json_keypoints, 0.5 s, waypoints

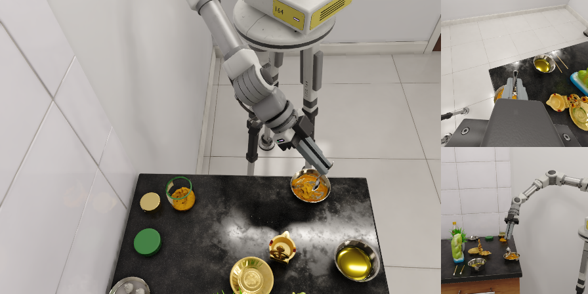R 402 492 1021, -24 65 -72, 94 35 0, 7. Camera 805 699 1677, -34 -49 -80, -76 65 -8
{"arm": {"points": [430.1, 414.2, 1107.0, 388.9, 487.7, 1020.5, 414.4, 497.1, 1020.6]}}

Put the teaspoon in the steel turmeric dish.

{"arm": {"points": [374.2, 494.8, 1113.9, 361.2, 516.2, 996.1, 380.1, 522.6, 996.9]}}
